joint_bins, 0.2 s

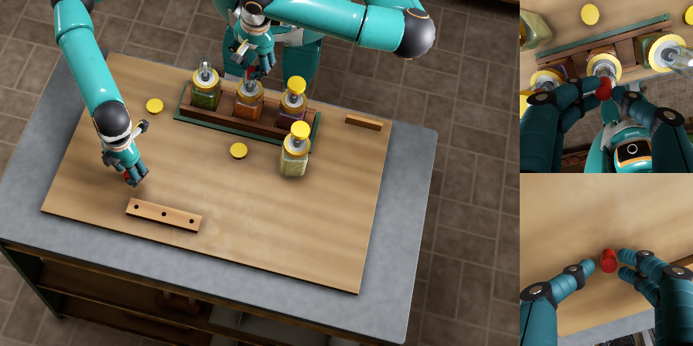R joints 113 57 -84 73 100 -84 -27, 616 -204 53, 1 1 -100, 38 92 1, 25, tips 0 -22 146, 12 20 146, -12 21 147. L joints 139 51 -75 111 -60 92 -17, 374 18 226, 1 -2 -100, -31 -95 1, 11, tips 0 14 145, 12 -14 147, -12 -13 147. Torso joints 396. Base. Camera 1229 186 1479, -44 -6 -90, -25 97 6

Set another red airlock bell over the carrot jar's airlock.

127 128 128 128 128 129 128 28 128 130 128 128 126 128 128 126 128 128 128 128 128 128 128 128 17 128 131 129 128 126 129 128 126 129 128 128 128 128
